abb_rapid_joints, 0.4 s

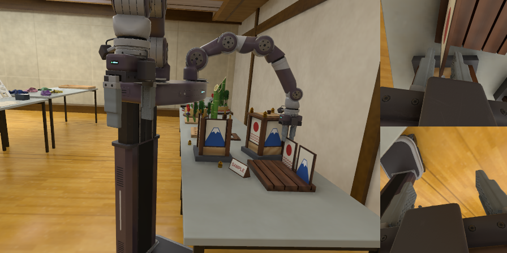R joints 60 28 0 118 0 34 -60, 238 -499 349, 0 0 -100, 0 -100 0, 94. L joints 20 60 19 68 0 32 -81, 506 354 154, 0 0 -100, -87 -49 0, 28. Torso joints 872. Base. Camera 556 -877 443, -42 88 -22, 89 44 5
T_ROB_R: MoveAbsJ [60.3,27.7,0.4,118.5,0.0,33.5,-60.3], vmax, fine, tool0;
T_ROB_R: g_MoveTo 94.0;
T_ROB_L: MoveAbsJ [20.4,60.4,19.1,68.5,-0.1,31.8,-80.9], vmax, fine, tool0;
T_ROB_L: g_MoveTo 27.9;
Set_torso [872.2];
Set_base [0.0,0.0,0.0];

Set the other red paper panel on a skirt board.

T_ROB_R: MoveAbsJ [60.2,27.7,0.4,118.4,0.0,33.6,-60.3], vmax, fine, tool0;
T_ROB_L: MoveAbsJ [20.4,60.4,19.0,68.5,-0.2,31.9,-80.8], vmax, fine, tool0;
T_ROB_L: g_MoveTo 0.0;
Set_base [0.1,0.2,0.0];
